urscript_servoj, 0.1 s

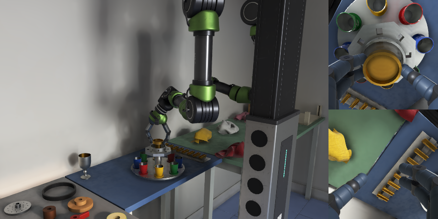R joints 0 -14 117 -30 -76 -130, 413 -277 1003, 0 0 -100, -65 76 0, 47, tips 0 -33 146, 12 31 147, -12 31 147. L joints -33 -10 105 -37 -79 -112, 406 89 952, 0 0 -100, 84 55 0, 47, tips 0 32 144, 12 -32 146, -12 -32 146. Torso joints 819. Base. Camera -530 1118 1410, 64 -74 -21, -75 -66 1
servoj([0.0066, -0.2496, 2.0409, -0.5281, -1.3269, -2.2753]) # right
rq_move(160) # right
set_thumb([0.000, -0.033, 0.146]) # right
set_index([0.012, 0.031, 0.147]) # right
set_middle([-0.012, 0.031, 0.147]) # right
servoj([-0.5691, -0.1767, 1.8284, -0.6397, -1.3703, -1.9528]) # left
rq_move(161) # left
set_thumb([0.000, 0.032, 0.144]) # left
set_index([0.012, -0.032, 0.146]) # left
set_middle([-0.012, -0.032, 0.146]) # left
set_torso([0.819])
set_base([0.000, 0.000, 0.0000])

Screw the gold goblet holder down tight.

rq_move(159) # right
set_index([0.012, 0.032, 0.147]) # right
servoj([-0.5495, -0.2117, 1.8594, -0.5816, -1.2397, -2.1254]) # left
rq_move(191) # left
set_thumb([0.000, 0.000, 0.133]) # left
set_index([0.012, -0.007, 0.139]) # left
set_middle([-0.012, -0.006, 0.138]) # left
